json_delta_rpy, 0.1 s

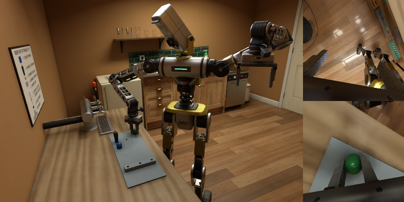R 237 -281 24, 0 0 -100, 6 100 0, 31. L 331 374 423, 0 0 -100, 0 -100 0, 110. Base. Camera 1198 307 641, -85 -40 -34, -41 91 -5

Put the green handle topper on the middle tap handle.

{"right": {"position": {"x": 0.6, "y": -2.2, "z": 7.9}, "grip": 0.00}}
